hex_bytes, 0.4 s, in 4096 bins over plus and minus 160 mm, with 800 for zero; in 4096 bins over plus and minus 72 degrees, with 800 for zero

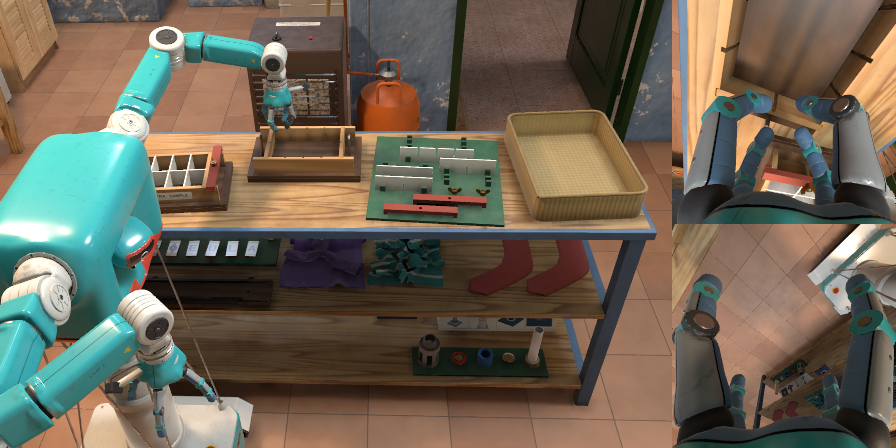R -336 1027 726, 0 100 0, 5 0 100, 126, tips 0 -73 123, 72 0 123, 0 72 123, -72 0 123. L -209 1094 1731, -2 100 2, 90 3 -43, 34, tips 0 24 123, 23 0 123, 0 -23 123, -24 0 123. Base. Camera 1240, -2 65 76, 100 4 0

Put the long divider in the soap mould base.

8008008008008008000008008008008008008008008008008008008008B3A667F17F47F14E3BBE800800800800800800800800800800800800800800800
